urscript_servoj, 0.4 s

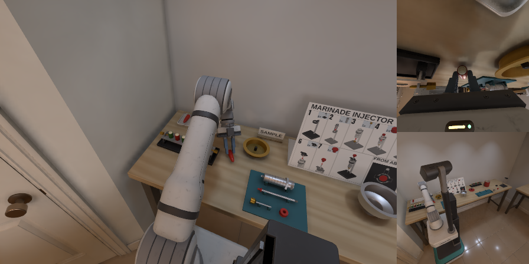R joints 85 55 79 -18 85 -19, 34 -514 30, -35 57 -74, -85 -52 0, 22. Torso joints 516. Base. Head -67 43. Camera -44 73 693, 28 -67 -68, -92 -39 0
servoj([1.4905, 0.9605, 1.3721, -0.3084, 1.4903, -0.3292])
rq_move(204)
set_torso([0.516])
set_base([0.000, 0.000, 0.0000])
set_head([-1.1738, 0.7513])

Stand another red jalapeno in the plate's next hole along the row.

servoj([1.4907, 0.7444, 1.5760, -0.2508, 1.3634, -0.3949])
rq_move(208)
